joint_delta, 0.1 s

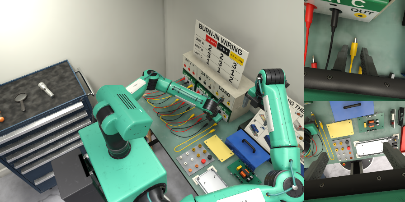R joints 96 21 -69 78 -89 114 -121, 644 -96 1216, 0 0 -100, 0 -100 0, 110. L joints 74 31 -93 88 54 -67 66, 702 145 852, 40 1 -92, 1 -100 -1, 26. Torso joints 666. Base. Camera 1 -417 2004, 29 60 -75, 86 -50 -7

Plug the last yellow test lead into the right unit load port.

R501500500500500501500500 L497500486504494510512500 T499 B500500500
